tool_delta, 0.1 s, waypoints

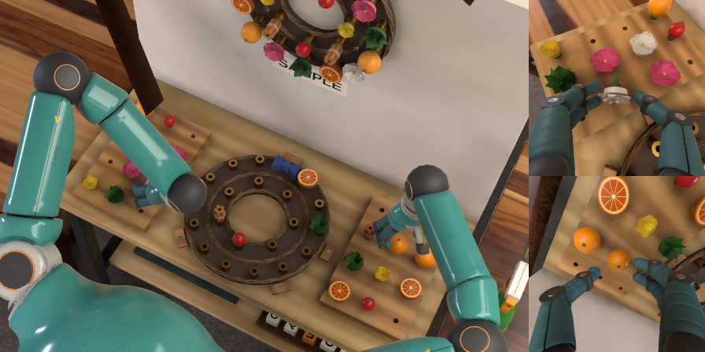R 293 1521 779, -2 99 10, -98 0 -20, 46, tips 0 -32 145, 12 31 147, -12 30 146. L -197 1564 915, -35 77 53, 85 1 53, 45, tips 0 32 146, 12 -30 147, -12 -30 146. Base. Camera 2428, 1 86 51, 100 -2 0

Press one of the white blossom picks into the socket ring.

R500500500500500501499t500501500i500500500m500499500 L499501503499500500489t500495500i500505500m500508501 B500500500
